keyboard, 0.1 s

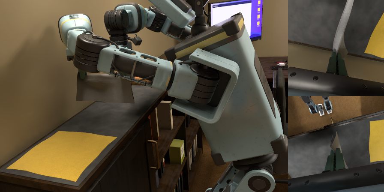R -103 256 1001, 0 100 1, -37 1 -93, 2. L -276 256 1069, 0 100 0, -36 0 -93, 2. Base. Camera 429, -3 33 94, 100 10 0

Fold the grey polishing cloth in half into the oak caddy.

R> x2 L> x2 B 0 -11 0.0
